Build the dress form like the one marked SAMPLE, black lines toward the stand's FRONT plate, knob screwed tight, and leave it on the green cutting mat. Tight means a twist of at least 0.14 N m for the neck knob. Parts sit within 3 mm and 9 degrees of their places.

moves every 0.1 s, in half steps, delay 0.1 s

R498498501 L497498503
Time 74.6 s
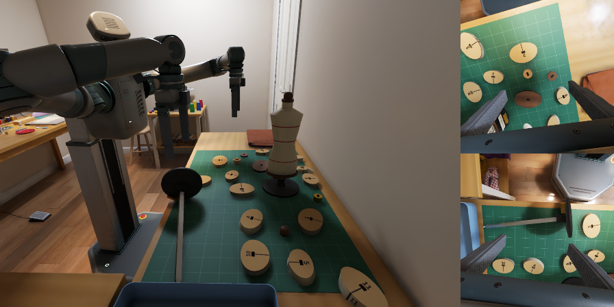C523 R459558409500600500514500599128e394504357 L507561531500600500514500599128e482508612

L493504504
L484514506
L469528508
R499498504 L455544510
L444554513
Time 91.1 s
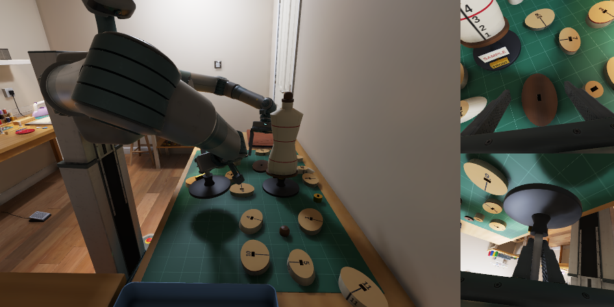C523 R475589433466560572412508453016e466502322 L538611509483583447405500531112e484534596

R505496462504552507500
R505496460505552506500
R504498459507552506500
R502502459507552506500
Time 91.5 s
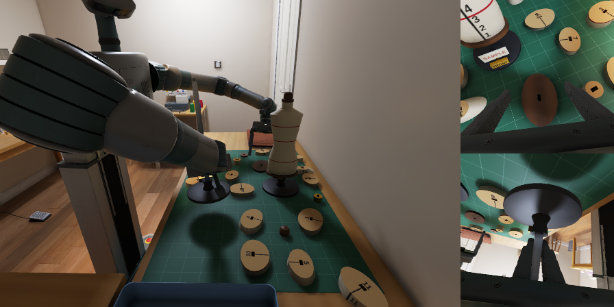C523 R477590427490558581401505484016e450504310 L538611509483583447405500531112e484534596

R500508458507552506500
R500512458505552504500
R499518460505550504500
R498522464505546504500
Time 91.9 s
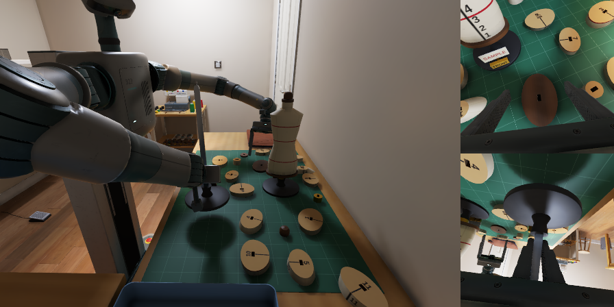C523 R478592421510556582401503510016e440505304 L538611509483583447405500531112e484534596

R498524472505540504500
R499522481506536502500
R500518487506528502500
R500512494504520501500
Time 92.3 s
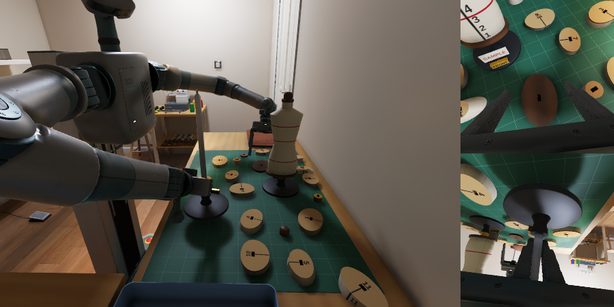C523 R478598417529554579406501534016e431512300 L538611509483583447405500531112e485534596

R497504497502512501500
hold
hold
R496492499
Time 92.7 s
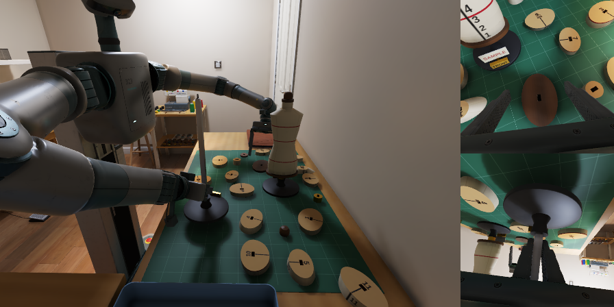C523 R478599416533554578408500539016e430514300 L538611509483583447405500531112e485534596

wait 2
R498502499
R498514499
R498526499
R496532499
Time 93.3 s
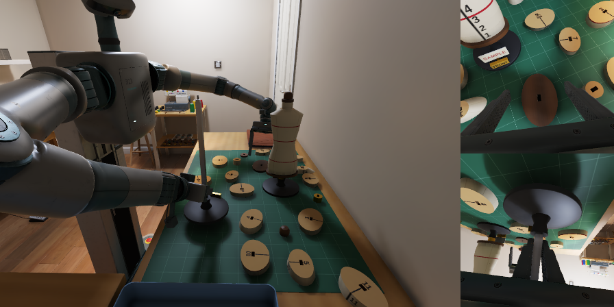C523 R478601416533553578408500539016e430515300 L538611509483583447405500531112e485534596

R496530499
R496526499
R496518499
R496510499
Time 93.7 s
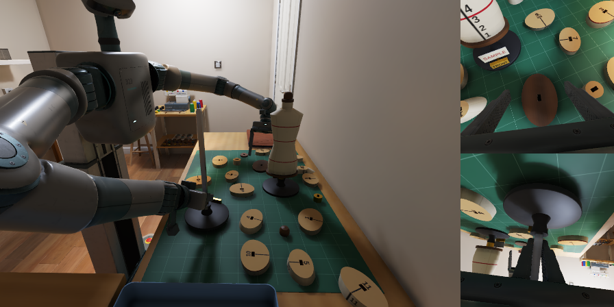C523 R479607416533553578408500539016e430521300 L538611509483583447405500531112e485534596

R496504499
hold
hold
hold
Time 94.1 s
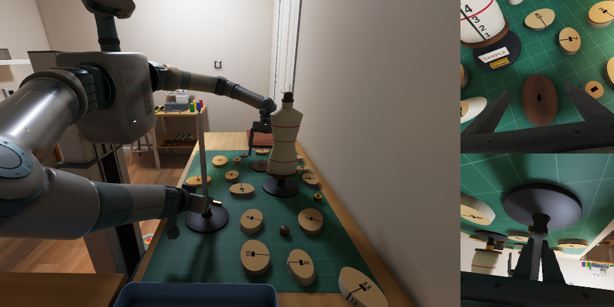C523 R479609416533554578408500539016e430523300 L538611509483583447405500531112e484534596

hold
R498498501500502500540
hold
hold
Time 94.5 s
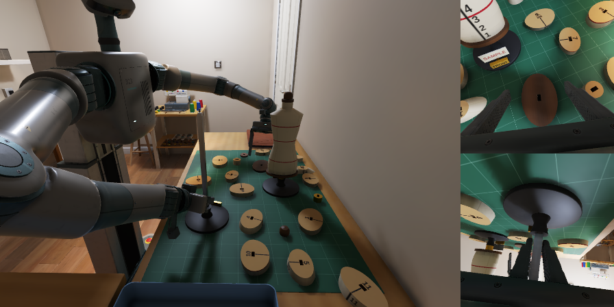C523 R479609416533554578408500539036e430523300 L538611509483583447405500531112e485534596

R498502499
R497500497
R490490485
R482478468500498500500
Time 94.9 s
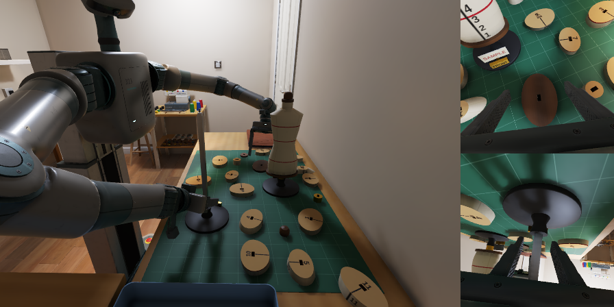C523 R478609416534554577408500540056e429523300 L538611509483583447405500531112e485534596

R473464448498492501500
R468456437493484502500
R479452436489474503500e450432485
R495456440482464505500e476442495
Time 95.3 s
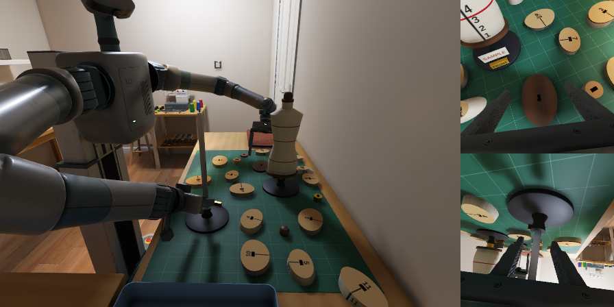C523 R475604408530555578406500535056e422517297 L538611509483583447405500531112e485534596

R517464449475458507500e513456504
R536472461473454507500e552470513
R552480473471452506500e582480520
R558484486472452502500e600494529
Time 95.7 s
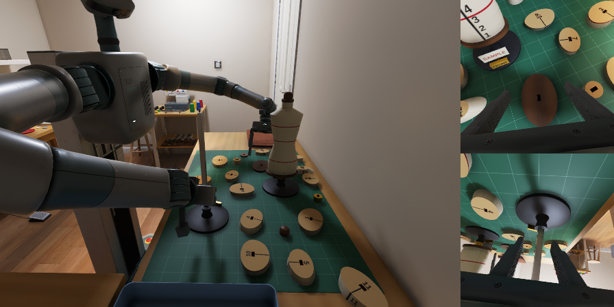C523 R479598400508566574401500510056e424509298 L538611509483583447405500531112e485534596

R562490495473452500500e612498537
R561492499473454498497
R562494503474454497497
R559496505474454497500
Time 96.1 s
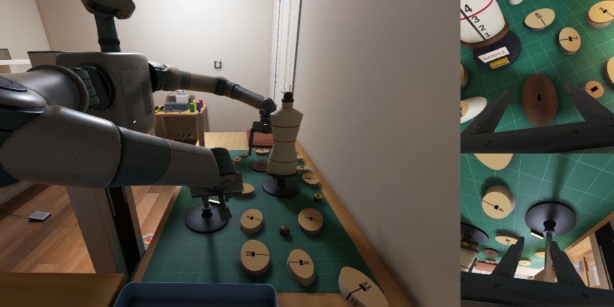C523 R489597400490576564401500484053e441507304 L538611509483583447405500531112e485534596

R558498507474452495500
R557500506475452493500
R556500508476452491500
R554502507476452489500
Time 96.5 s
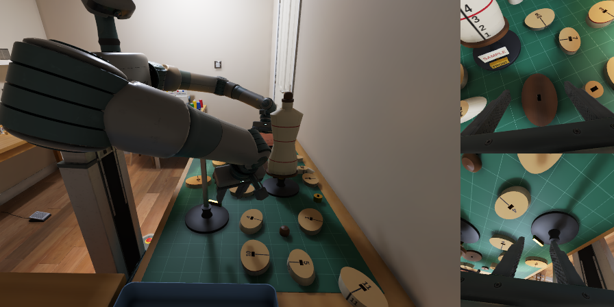C523 R497597401479584550408500461053e454504312 L538611509483583447405500531112e485534596

R554500507479454488500
R554502507479454486500
R554502507480452484500
R552502507480452484500
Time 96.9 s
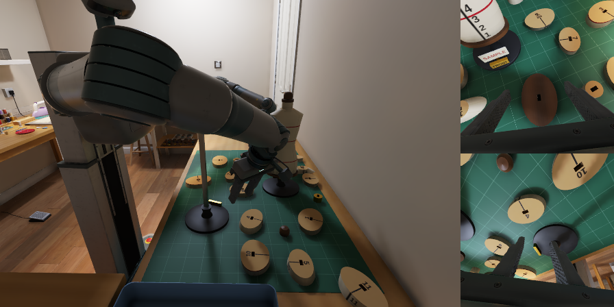C523 R506598402474590534421500439053e468500324 L538611509483583447405500531112e484534596

R554502507480452482500
R554502509482452482500
R554504509485452481500
R554504509485452479500
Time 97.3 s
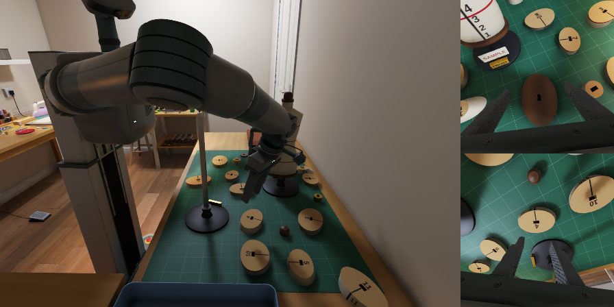C523 R516599404476596516442500418053e479497337 L538611509483583447405500531112e484534596

R555504510488452478500e540488555
R555502512488452476500
R557504512490454476500
R556504514490452476500
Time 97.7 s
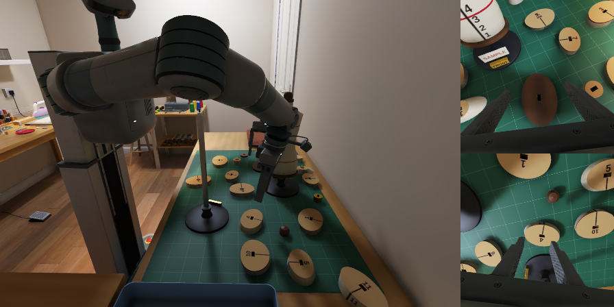C523 R525599407485599505466500406053e484495345 L538611509483583447405500531112e484534596

R556504514493452475500
R558504517495452476500
R558504517497452476500
R559504519499452475500
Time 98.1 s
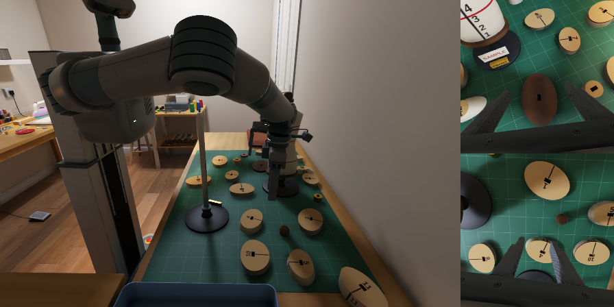C523 R533600409496600500488500401053e487495349 L538611509483583447405500531112e484534596

R558504521499452475500
R558504521501452475500
R560504524503452476500
R562504524505452476500e508518509
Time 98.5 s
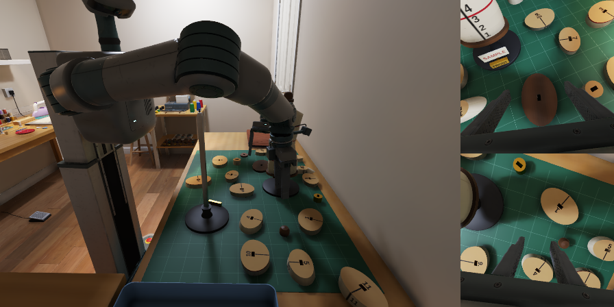C523 R544601413510599502518500402053e489497352 L538611509483583447405500531112e484534596

R563504527507452475500
R564504529507452475500
R564506531509452478500
R566506532511452478500
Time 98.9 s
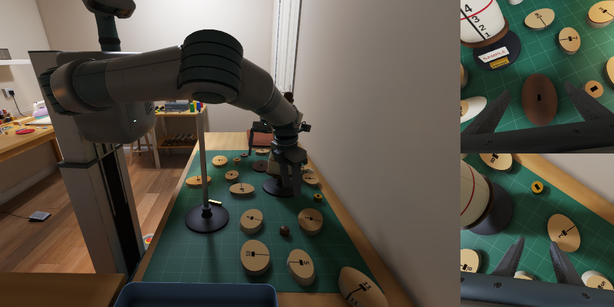C523 R554603418521597510543500410053e490500353 L538611509483583447405500531112e484534596

R567506534512452479500
R569508535514452479500
R572508538514452479500
R572512538516452480500
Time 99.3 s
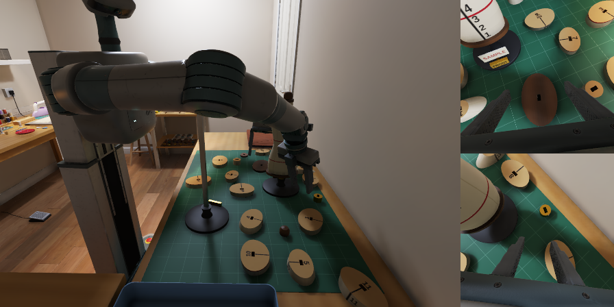C523 R563604424526594521563500422053e490505353 L538611509483583447405500531112e484534596

R573514542518452482500
R575516543518452482500
R571518544519452485500
R565520540519456485500
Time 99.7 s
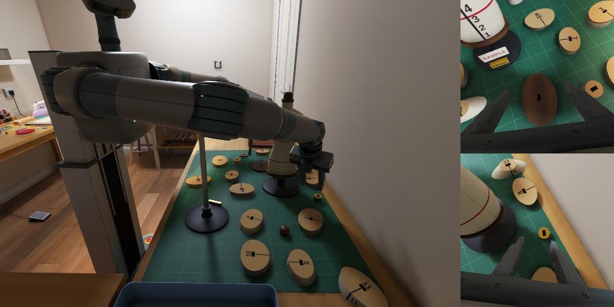C523 R575606431526589537581500441053e492517356 L538611509483583447405500531112e484534596

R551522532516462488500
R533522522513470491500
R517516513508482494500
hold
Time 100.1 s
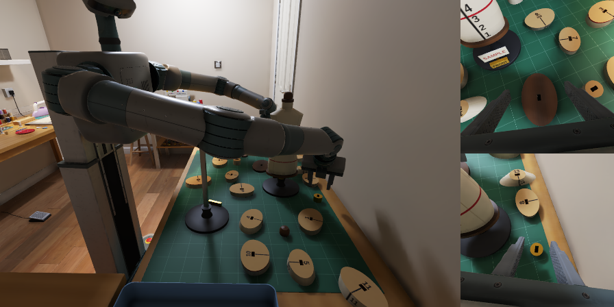C523 R584610436521584550592501460053e494532366 L538611509483583447405500531112e484533596

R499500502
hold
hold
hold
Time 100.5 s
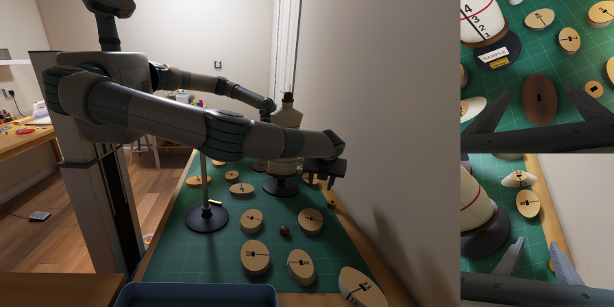C523 R584611437522583551592500461053e494533366 L538611509483583447405500531112e484533596

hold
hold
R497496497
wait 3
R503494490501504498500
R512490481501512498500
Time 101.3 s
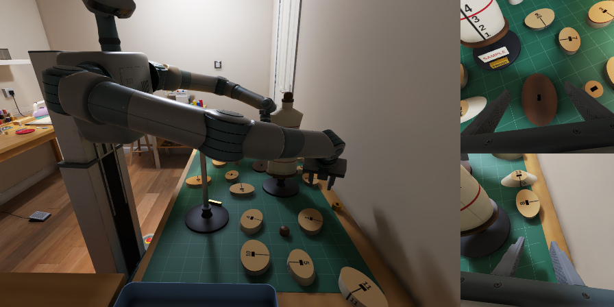C523 R584611437522583551592500461053e494533366 L538611509483583447405500531112e484534596

R522484467501522498500
R531482457502530499500
R537482452502538499500
R540486449500542500500
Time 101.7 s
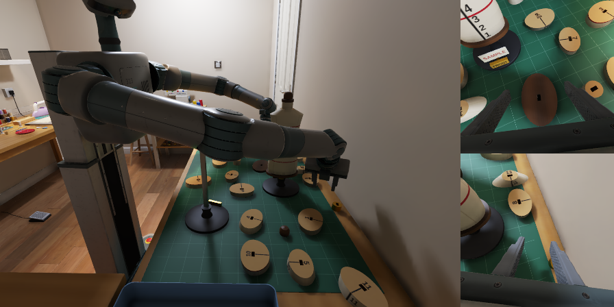C523 R587609433527583549588500453053e494532364 L538611509483583447405500531112e484534596

R540494449500544500500
R537502452500542500500
R530510463500534500500
R520514475498526499500
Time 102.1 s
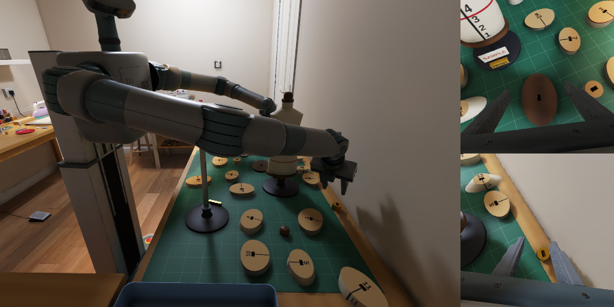C523 R595609425538583541573500432053e494528363 L538611509483583447405500531112e484534596

R510512486
hold
hold
hold
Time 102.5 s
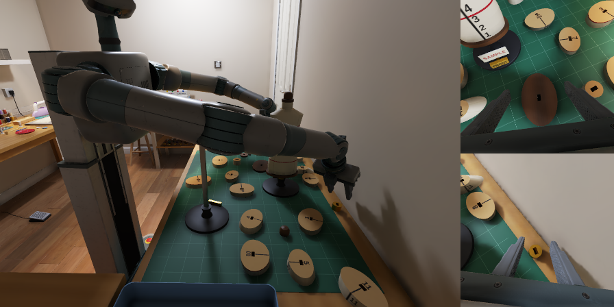C523 R597610422542583537567500426053e494528364 L538611509483583447405500531112e484534596

hold
R496518499
R494538498
R494558498
R497562497
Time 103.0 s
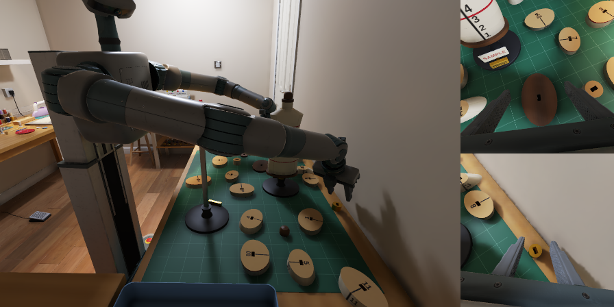C523 R597613422542583537567499426053e494530365 L538611509483583447405500531112e484533596

R497556497
R497542497
R496526499
hold
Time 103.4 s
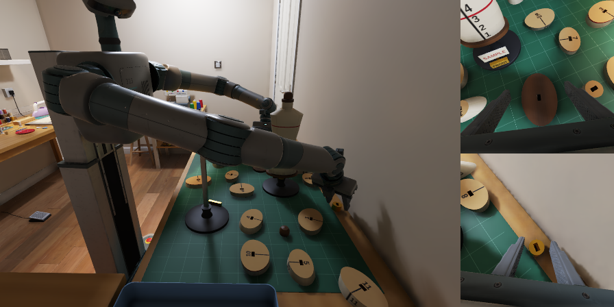C523 R597622422542583537567499426053e494537367 L538611509483583447405500531112e484533596

hold
R496500499500500500460
R496498499500500500460
R496498499500500500460
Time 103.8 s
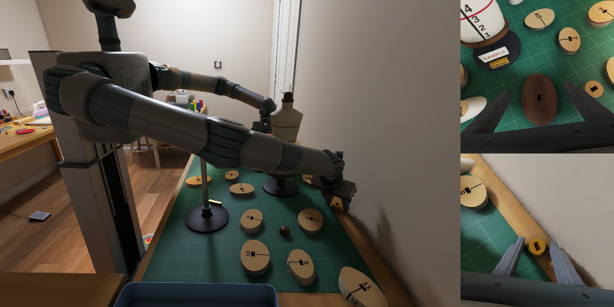C523 R597624422542583537567499426044e494538368 L538611509483583447405500531112e484533596

R496498499500500500490
R496494499500500500490
R496480499500500500490
R494460498
R484428497501494498500e499452468
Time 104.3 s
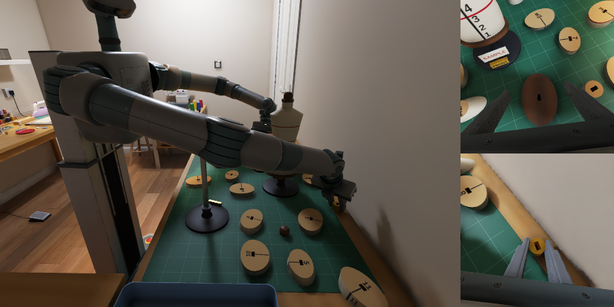C523 R597623422541583537567500426031e494538368 L538611509483583447405500531112e484534596

R466404494501486498500e494438448
R443386490502478499500e479426423
R420382489502472501500e466428411
R402380486502468501500e457434404
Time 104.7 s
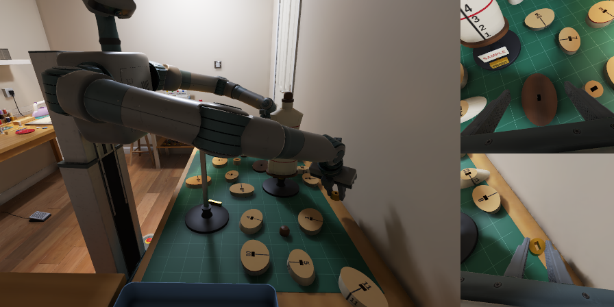C523 R590607421539583541573499432031e491525356 L538611509483583447405500531112e484533596

R392382485502464501500e447440403
R386386485502462501500e443448408
R381388486502460501500e445452417
R379390486502458501500e443454425
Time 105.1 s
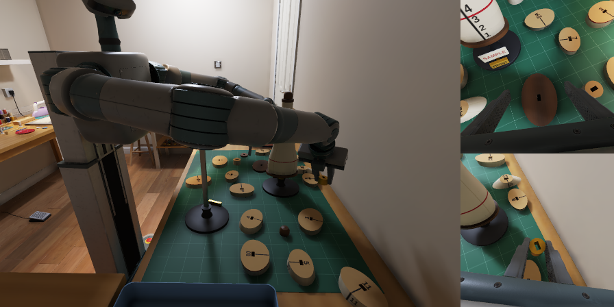C523 R576592418532583547584499445031e485517344 L538611509483583447405500531112e484534596

R379392488502454501500
R377394487502452501500
R376394489502450501500
R374394490502448501500
